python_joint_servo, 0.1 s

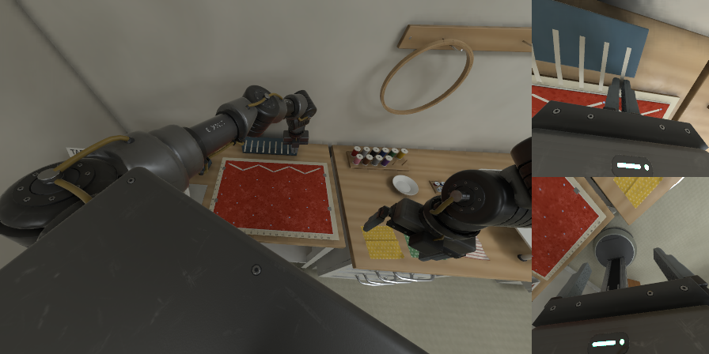R joints 107 24 -93 141 -80 12 -151, 354 -155 1108, 0 0 -100, 0 -100 0, 110. L joints 78 6 -119 29 -56 15 150, 699 238 862, 14 -1 -99, 46 -88 7, 6. Torso joints 836. Base. Head 32 56. Camera 110 38 1520, 47 30 -83, 53 -85 0
right.servo_j([1.867, 0.410, -1.628, 2.467, -1.394, 0.216, -2.644])
right.gripper.move(0.110)
left.servo_j([1.360, 0.107, -2.069, 0.503, -0.986, 0.269, 2.621])
left.gripper.move(0.006)
torso.move(0.836)
base.move(0.000, 0.000, 0.000)
head.move(0.558, 0.978)

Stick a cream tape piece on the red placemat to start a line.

right.servo_j([1.868, 0.409, -1.627, 2.468, -1.393, 0.216, -2.641])
left.servo_j([1.369, 0.120, -2.055, 0.532, -0.994, 0.251, 2.625])
left.gripper.move(0.007)
